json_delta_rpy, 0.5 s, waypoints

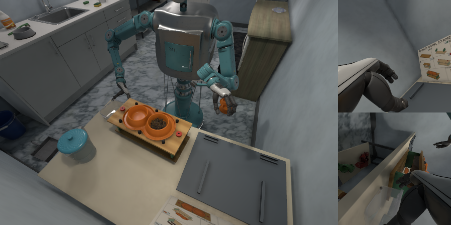R 512 -270 48, 85 -9 -52, 11 99 0, 96, tips 15 -20 118, 21 112 121, 4 111 123. L 512 369 240, 53 36 -77, -36 -72 -59, 52, tips 15 -13 124, 21 -80 125, 4 -80 125. Base. Camera 1029 344 787, -59 -28 -76, -40 91 -3

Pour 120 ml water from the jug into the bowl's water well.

{"right": {"position": {"x": -50.0, "y": 5.6, "z": 56.9}, "rotation": {"roll": 0.0, "pitch": 0.0, "yaw": -1.2}, "thumb": {"thumb_x": -0.2, "thumb_y": 3.1, "thumb_z": 1.9}, "index": {"index_x": 0.2, "index_y": -0.4, "index_z": 0.2}, "middle": {"middle_x": 0.1, "middle_y": 0.3, "middle_z": -0.1}}, "left": {"position": {"x": 0.0, "y": 0.0, "z": -0.1}, "thumb": {"thumb_x": 0.1, "thumb_y": -0.4, "thumb_z": -0.1}, "index": {"index_x": 0.3, "index_y": 0.2, "index_z": -0.1}, "middle": {"middle_x": -0.1, "middle_y": 0.7, "middle_z": -0.1}}, "base": {"forward": 0.2, "left": 0.0, "turn_left": 0.0}}
